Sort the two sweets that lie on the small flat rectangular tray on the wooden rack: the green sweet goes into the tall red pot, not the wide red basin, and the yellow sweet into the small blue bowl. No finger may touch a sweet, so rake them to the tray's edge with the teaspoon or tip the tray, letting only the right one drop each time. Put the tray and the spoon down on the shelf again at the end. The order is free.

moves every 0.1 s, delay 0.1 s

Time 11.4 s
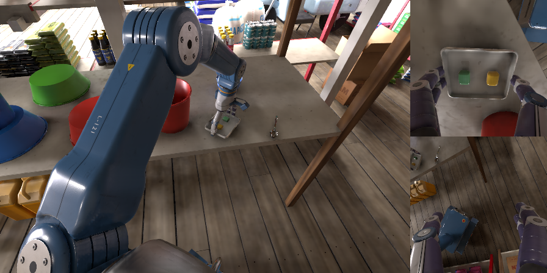C548 R642566272487589543597521487126t500425646i512574647m488574647e592511183 L515632392495600505443501418115t500566646i512434647m488434647e479529327

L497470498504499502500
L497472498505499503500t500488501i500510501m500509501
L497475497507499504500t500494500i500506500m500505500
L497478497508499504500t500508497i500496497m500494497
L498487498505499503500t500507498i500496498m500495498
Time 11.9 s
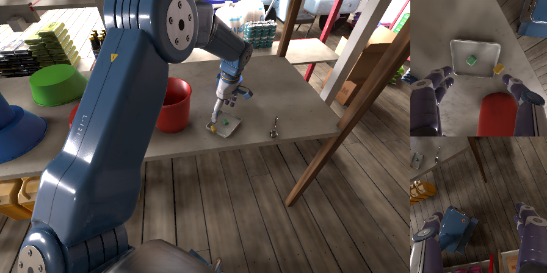C548 R642566272487589543597521487126t500425646i512574647m488574647e592511183 L514618392489598515444506417088t500551648i512446649m488447649e478520320

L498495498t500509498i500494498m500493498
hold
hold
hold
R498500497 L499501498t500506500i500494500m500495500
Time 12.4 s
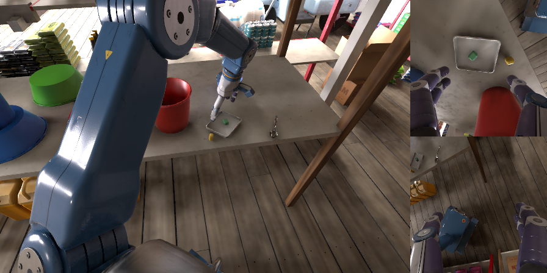C548 R642566272487589543597521487126t500425646i512574647m488574647e592511183 L514616392487598517445508417105t500561646i512440647m488439647e479519319

R498500498 L499505499499500499500t500511501i500490501m500489501
L500509501497501498500i500490501m500489500
L501513502495501497500t500506500i500492500m500492500
L501517502494501497500t500504499m500497499
L501519502494501497500
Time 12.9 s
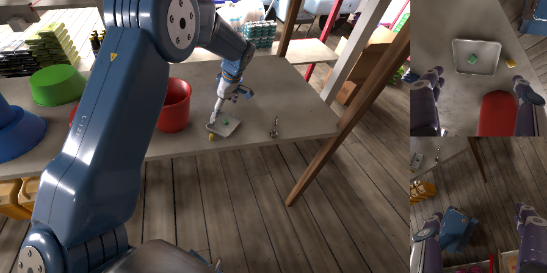C548 R642566272487589543597521487126t500425646i512574647m488574647e592511183 L515621393491599512444505417126t500572646i512427647m488427647e479524323

L501518502495501497500
L501514502496500497500
L500510501497500497500
L500506499
L499502499499500499500
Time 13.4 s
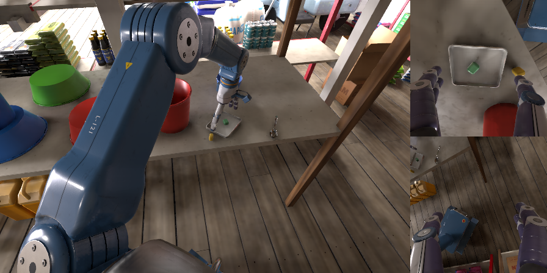C548 R642566272487589543597521487126t500425646i512574647m488574647e592511183 L517629394496600503443500418126t500575646i512426647m488426646e480531328

hold
hold
hold
hold
L498499499
L497499501
